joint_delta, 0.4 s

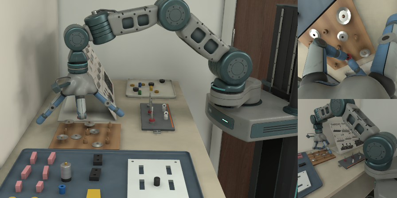R joints -39 45 45 67 0 71 90, 665 53 48, -4 0 -100, -11 -99 0, 10, tips 0 -14 128, 123 0 139, 0 15 128, -123 0 139. Torso joints 549. Base. Camera 873 1170 504, -34 -89 -32, -94 34 4

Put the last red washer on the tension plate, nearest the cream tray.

R419602417586493494541490t500503498i500500500m500495495r500500500 B500500500
